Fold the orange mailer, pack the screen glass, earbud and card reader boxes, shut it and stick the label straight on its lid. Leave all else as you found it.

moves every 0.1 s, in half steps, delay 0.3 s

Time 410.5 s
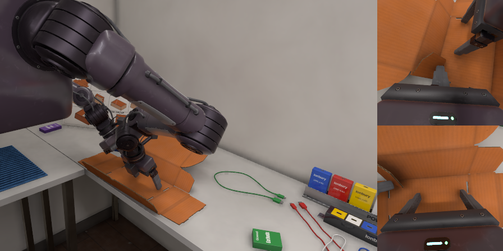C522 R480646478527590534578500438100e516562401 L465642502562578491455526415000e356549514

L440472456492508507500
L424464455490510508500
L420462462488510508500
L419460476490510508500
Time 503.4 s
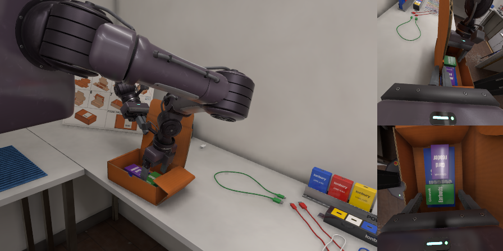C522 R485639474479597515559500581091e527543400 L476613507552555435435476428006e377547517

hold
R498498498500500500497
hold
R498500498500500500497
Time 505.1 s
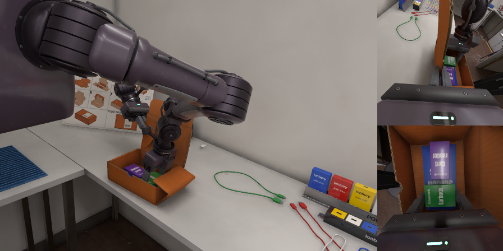C522 R484642474479596515559500581074e526544401 L476613507552555435435476428006e377547517

hold
hold
R498500498
R498504502
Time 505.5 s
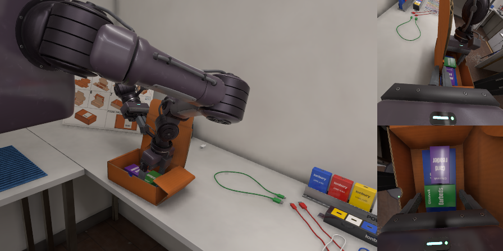C522 R483642475479596515559500581096e525545402 L476613507552555435435476428006e377547517

R494508507
R492514507
R493518503
hold
hold
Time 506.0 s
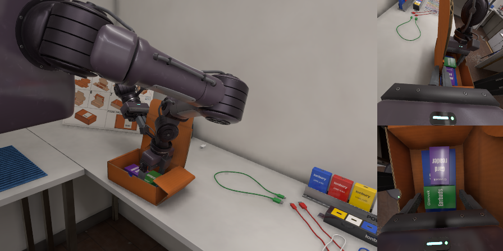C522 R482643476479596515559500581096e525545403 L476613507552555435435476428006e377547517

R500498498500502500497
hold
hold
hold
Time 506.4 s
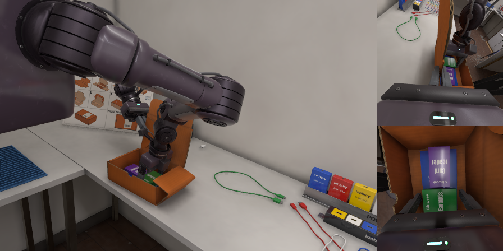C522 R481645477479596515559500581096e524547404 L476613507552555435435476428006e377547517

R500500498500500500497
R500500498500500500497
R498498498
R498498498500498500497
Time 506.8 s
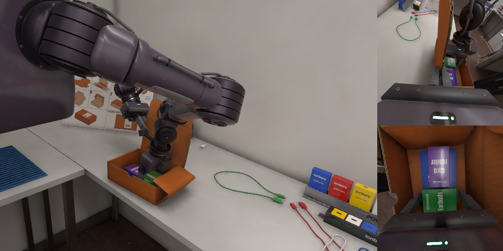C522 R481646477479597515560500580093e524547404 L476613507552555435435476428006e377547517

hold
R498498500500500500497
hold
R500498498502500500497
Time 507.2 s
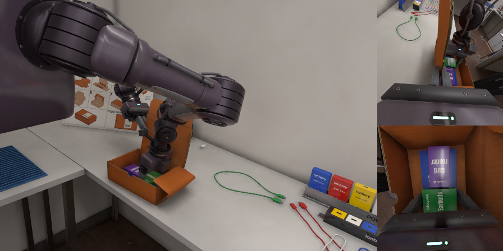C522 R482646477479597515559501581087e524547404 L476613507552555435435476428006e377547517

hold
R498498498500500500497
hold
R498498498500500498497
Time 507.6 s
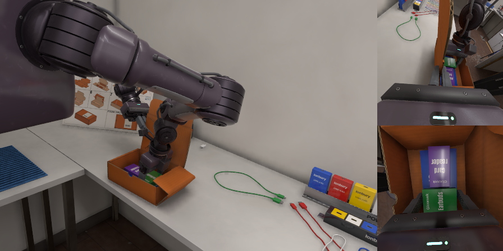C522 R481646477478596515559500581085e524547404 L476613507552555435435476428006e377547517

R500498498
hold
hold
hold
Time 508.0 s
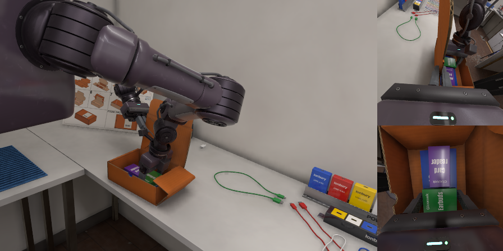C522 R481646477479597515559500581084e524547404 L476613507552555435435476428006e377547517

hold
hold
R500498498
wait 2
R491498504
R484498509500500500510
hold
R496498499
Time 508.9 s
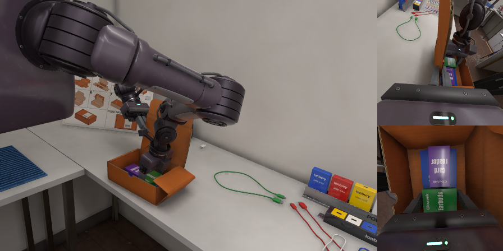C522 R481646477479597515559500581084e524547404 L476613507552555435435476428006e377547517

hold
hold
hold
R498496498
